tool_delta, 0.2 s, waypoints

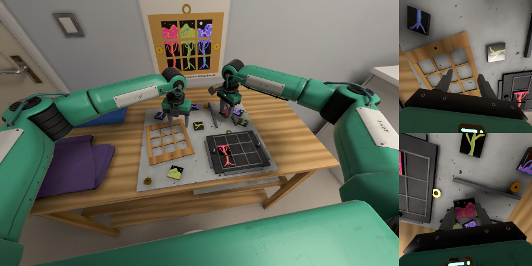R 132 487 565, -1 100 -1, -57 1 82, 49. L -93 477 473, -1 100 -1, 99 1 -17, 61. Base. Head -10 49. Camera 556, 0 75 66, 100 0 0

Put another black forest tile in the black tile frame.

R517485490500500534490 L529447500500500509500 B500500500 E499500
